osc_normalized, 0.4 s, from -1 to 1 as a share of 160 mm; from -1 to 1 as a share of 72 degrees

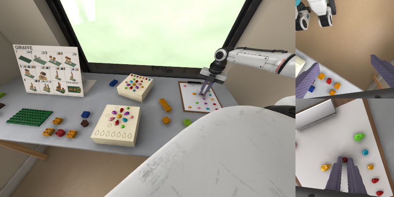R 295 -631 18, 0 0 -100, -96 -28 0, 13. L 344 290 298, 0 0 -100, 0 100 0, 128. Base. Head -37 46. Camera 134 -49 468, 55 -42 -72, -61 -80 0

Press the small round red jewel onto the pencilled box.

[0.041, 0.202, 0.296, 0.000, 0.000, 0.000, 1.00, 0.000, 0.000, 0.000, 0.000, 0.000, 0.000, -1.00, 0.000, 0.000, 0.000, 0.000, 0.000]
